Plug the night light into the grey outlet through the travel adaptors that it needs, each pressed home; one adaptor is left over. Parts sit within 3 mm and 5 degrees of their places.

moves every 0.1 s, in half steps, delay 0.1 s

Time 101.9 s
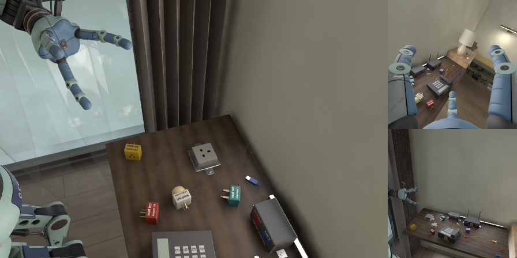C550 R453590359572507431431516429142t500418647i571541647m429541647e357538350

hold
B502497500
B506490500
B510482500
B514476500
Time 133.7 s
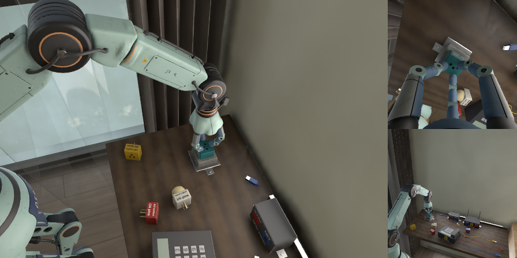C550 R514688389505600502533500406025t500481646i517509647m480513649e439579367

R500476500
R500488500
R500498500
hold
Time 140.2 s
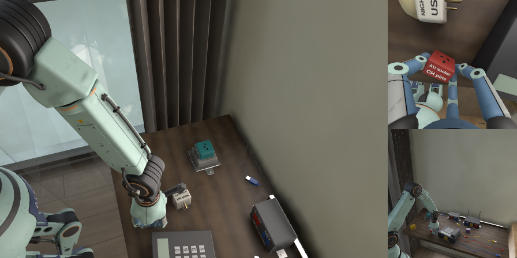C550 R475701331501600500495500400031t500446647i506505646m494505646e431564342

R509450516493494477500
R513450524492492471500
R516456527494490469500
R518460529493490467500m508492494
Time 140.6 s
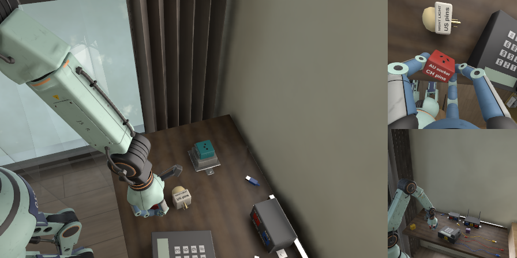C550 R478690335519598496500496400030t500445647i506505646m494504645e421556345

R521464533495490466500
R523466534495488464500
R523470534497488464500
R526472538499488465500
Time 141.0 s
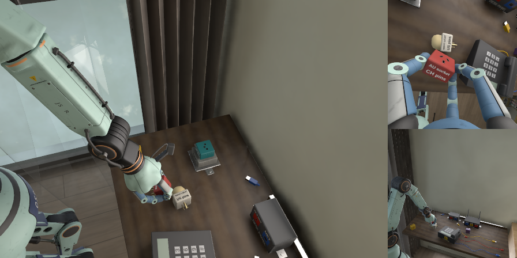C550 R484682342544590495507491401030t500445647i506504646m493504645e412551349

R529476541501488465500
R529480543501488465500i492492494m508492495
R529484543501488465500
R533488542503488465500
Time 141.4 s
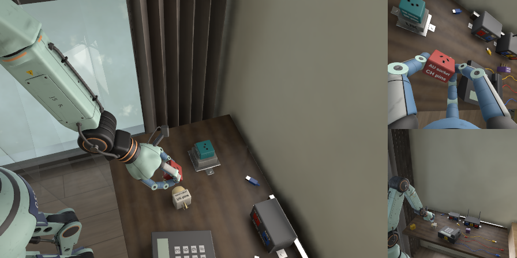C550 R491676351566575500513489401031t500445647i506504646m493504646e410550352

R535492544506488466500
R536496546507488466500
R536498546509488465500
R538504546511486465500
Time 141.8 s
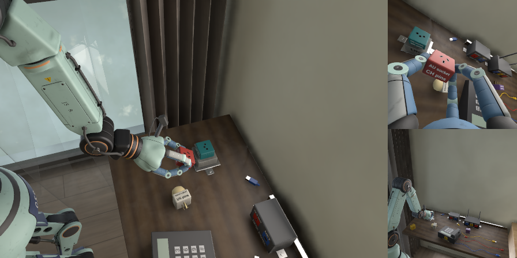C550 R499674362583555510519489402031t500445647i506504646m493504646e418555355

R538508546511488465500i493492495
R538514546512488467500
R537518544514488467500
R535522542516488466500
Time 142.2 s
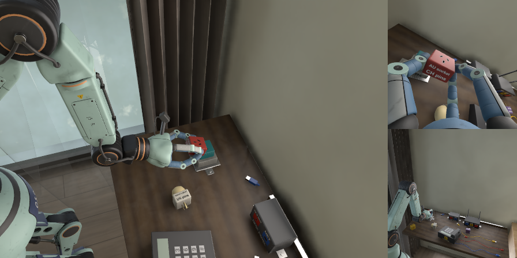C550 R507676372592532522525492404031t500445647i506504646m493504646e431567359

R532524538516490468500
R524524530515492471500
R516522521511492475500
R511518512509494482500i494492495m507491495
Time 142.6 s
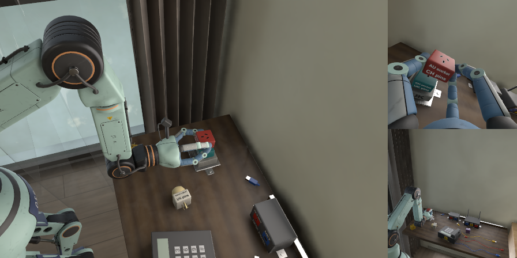C550 R513680380595508531531497405031t500445647i506504646m493504646e444586363

R505512505506498489500
R500506502503498493500
hold
hold
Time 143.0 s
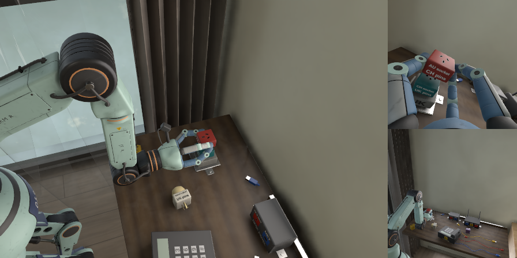C550 R514682381594500533533498406031t500445646i506504646m493504646e449595364

hold
R500502502t500525496i481485484m518484484
R501506504502500502500t500541489i468478466m532477466
R501508506t500550482i461475452m538475452
R501508506500500502500t500550482i462475453
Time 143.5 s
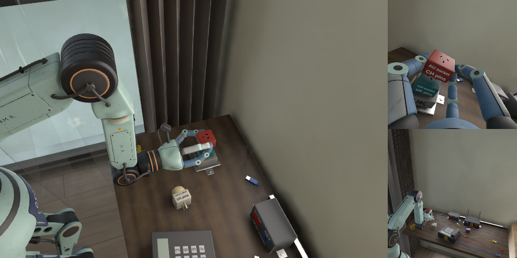C550 R514683382594500533533499406028t500446646i505504645m494504645e449596364

R501510504i460476449m540476449
R502510502
R502510500t500548483
R500510500
